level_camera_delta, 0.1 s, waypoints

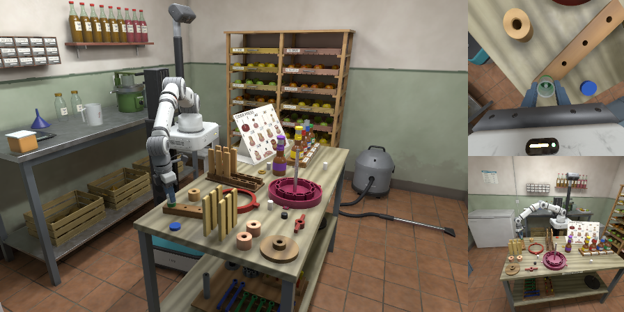R -252 579 1064, 12 99 8, 55 0 -83, 33. Base. Camera 647, 0 35 93, 100 0 0

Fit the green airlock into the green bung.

R510460510500500499492 B500500500
